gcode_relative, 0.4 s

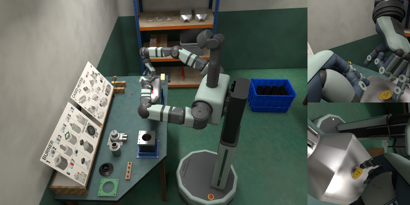R 572 -221 1001, 24 40 -89, -97 15 -19, 60, tips 12 -10 103, 13 89 104, 6 36 63, -8 34 55. L 558 -169 1019, -3 -80 -60, -95 20 -23, 0, tips 18 -37 68, 15 -38 104, 5 -37 62, -8 -34 55. Base. Camera -80 1054 2060, 32 -66 -68, -92 -38 -7

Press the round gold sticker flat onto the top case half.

T1 G91 G1 X0.3 Y0.4 Z-0.9 A0.0 B0.0 C0.0 S60.3
T2 G91 G1 X-10.7 Y-20.7 Z-13.7
